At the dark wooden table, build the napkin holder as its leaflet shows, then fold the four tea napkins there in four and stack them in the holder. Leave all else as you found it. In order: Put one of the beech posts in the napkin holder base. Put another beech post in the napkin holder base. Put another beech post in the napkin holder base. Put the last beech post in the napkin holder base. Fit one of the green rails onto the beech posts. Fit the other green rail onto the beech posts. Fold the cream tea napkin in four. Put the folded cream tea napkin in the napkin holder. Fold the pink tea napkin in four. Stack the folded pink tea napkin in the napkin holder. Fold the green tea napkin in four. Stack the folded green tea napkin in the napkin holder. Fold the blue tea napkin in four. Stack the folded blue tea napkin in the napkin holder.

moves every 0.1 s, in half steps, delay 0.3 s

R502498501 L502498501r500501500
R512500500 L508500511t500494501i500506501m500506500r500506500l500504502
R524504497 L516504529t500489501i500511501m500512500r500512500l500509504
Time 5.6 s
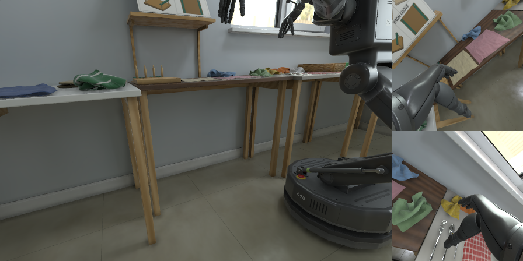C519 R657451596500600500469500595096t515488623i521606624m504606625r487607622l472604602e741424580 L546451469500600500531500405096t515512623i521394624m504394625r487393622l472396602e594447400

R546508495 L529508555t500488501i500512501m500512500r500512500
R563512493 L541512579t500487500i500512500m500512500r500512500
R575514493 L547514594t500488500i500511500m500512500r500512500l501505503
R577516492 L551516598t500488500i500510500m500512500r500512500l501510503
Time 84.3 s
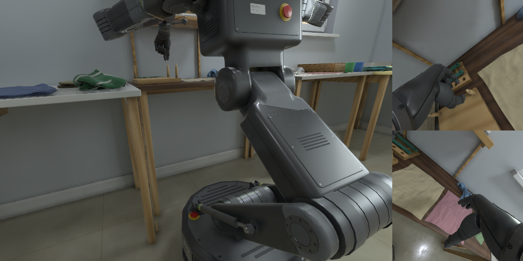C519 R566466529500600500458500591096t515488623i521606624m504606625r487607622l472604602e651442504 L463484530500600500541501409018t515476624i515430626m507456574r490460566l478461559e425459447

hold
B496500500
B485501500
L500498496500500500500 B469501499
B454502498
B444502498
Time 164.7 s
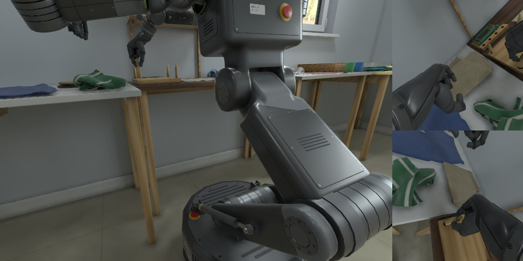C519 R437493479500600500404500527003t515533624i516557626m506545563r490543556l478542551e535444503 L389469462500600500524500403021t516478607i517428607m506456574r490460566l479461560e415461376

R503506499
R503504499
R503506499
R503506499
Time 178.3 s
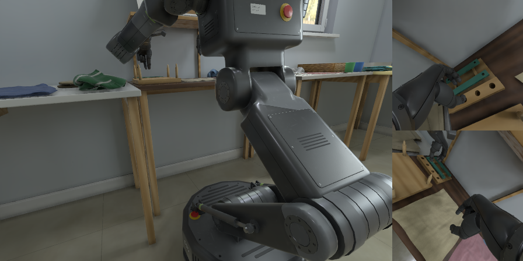C519 R515479533500600500428500569018t515524624i515570626m507544574r490541566l479539559e612438526 L433497544500600499544499410034t515478625i523429625m506429625r490460566l479461560e434478450

hold
hold
hold
hold
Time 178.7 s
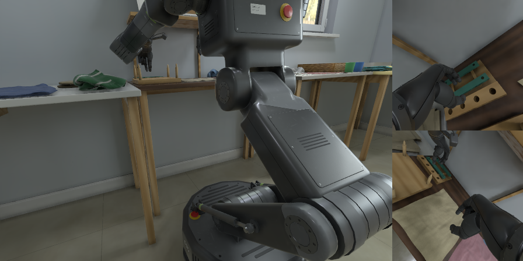C519 R515479533500600500428500569018t515524624i515570626m507544574r490541566l479539559e612438526 L433499547500600500544500410034t515478625i523429625m506429625r490460566l479461560e435479451

L498498499
hold
hold
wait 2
L501496498e486482497
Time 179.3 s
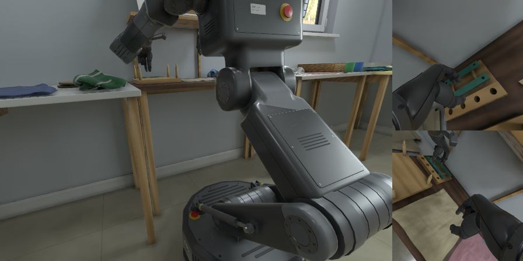C519 R515479533500600500428500569018t515524624i515570626m507544574r490541566l479539559e612438526 L432499547500600500544500410034t515478625i523429625m506429625r490460566l479461560e435479451

Le474466493
Le469454490
R499496497 Le474452490
Le477452492
Le481452494
Le484456496
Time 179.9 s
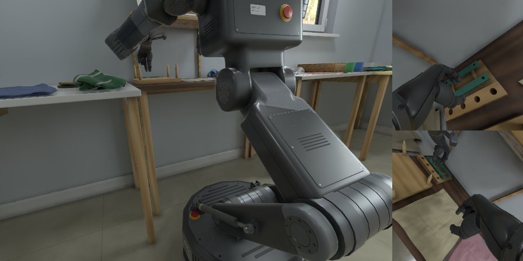C519 R515479533500600500428500569018t515524624i515570626m507544574r490541566l479539559e612439526 L432499547500600500544500410034t515478625i523429625m506429625r490460566l479461560e431474450

hold
hold
hold
hold
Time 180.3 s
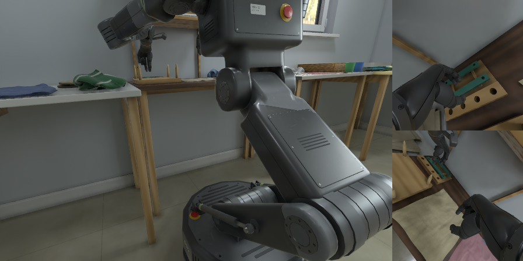C519 R515479533500600500428500569018t515524624i515570626m507544574r490541566l479539559e611438526 L432499547500600500544500410034t515478625i523429625m506429625r490460566l479461560e427465448

L501500498
L499502502
L498504504
L499504506
L500506504
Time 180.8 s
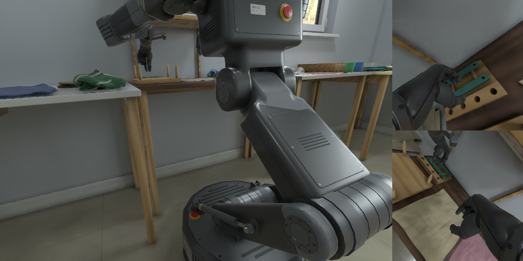C519 R515479533500600500428500569018t515524624i515570626m507544574r490541566l479539559e611438526 L432499547500600500544500410034t515478625i523429625m506429625r490460566l479461560e427463448

L500506504
L498506504
L497504505
L497504505
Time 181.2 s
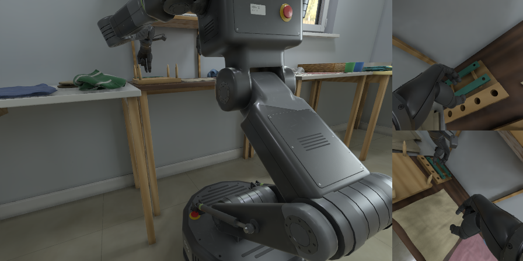C519 R515479533500600500428500569018t515524624i515570626m507544574r490541566l479539559e611438526 L432501548500600500544500410034t515478625i523429625m506429625r490460566l479461560e427464449

L498504504
L498506504
L499506502
L499506502
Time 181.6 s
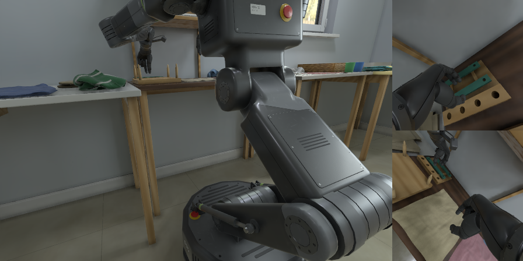C519 R515479533500600500428500569018t515524624i515570626m507544574r490541566l479539559e611438526 L431502549500600500544500410034t515478625i523429625m506429625r490460566l479461560e428464450

L500506500
L501506498
L501508498
L501506498
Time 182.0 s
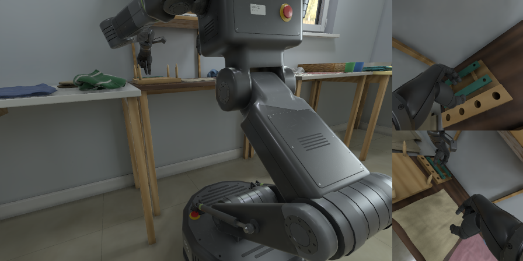C519 R515479533500600500428500569018t515524624i515570626m507544574r490541566l479539559e611438526 L431504550500600500544500410034t515478625i523429625m506429625r490460566l479461560e429465450

L501508498
L501508498
L501508498
L500506500
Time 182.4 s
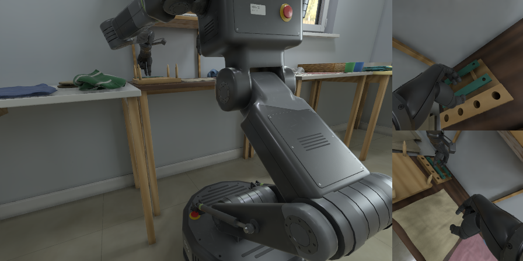C519 R515479533500600500428500569018t515524624i515570626m507544574r490541566l479539559e611438526 L431505550500600500544500410034t515478625i523429625m506429625r490460566l479461560e429466450

L502506501
L501506503
L498506504
L498506504
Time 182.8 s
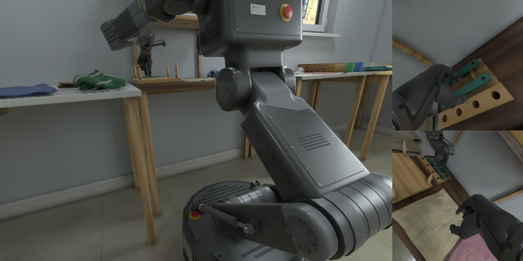C519 R515479533500600500428500569018t515524624i515570626m507544574r490541566l479539559e611438526 L431507550500600500544500410034t515478625i523429625m506429625r490460566l479461560e429467450

L498506504
L499504502
hold
hold
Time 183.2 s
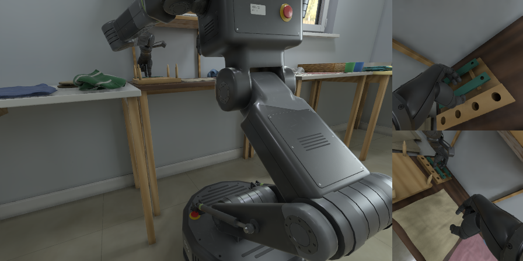C519 R515479533500600500428500569018t515524624i515570626m507544574r490541566l479539559e611438526 L430509551500600500544500410035t515478625i523429625m506429625r490460566l479461560e430467451

Lt500497499
Lt500493499i500505500m500505500
hold
Lt500496500i500505500m500505500
Lt500497500i500505500m500505500
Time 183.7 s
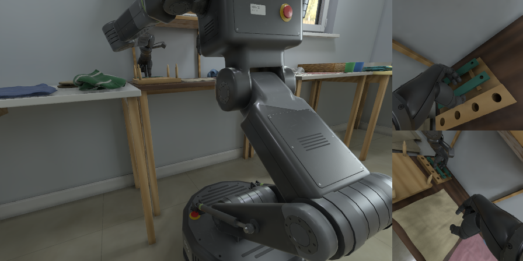C519 R515479533500600500428500569018t515524624i515570626m507544574r490541566l479539559e611438526 L430510552500600500544500410034t515477625i523429625m506429625r490460566l479461560e430468451

Lt500497500i500505500m500505500
Lt500497500i500505500m500505500
Lt500499500i500501500m500501500
Lt501491497i499503498m500503498r500500498l500500498
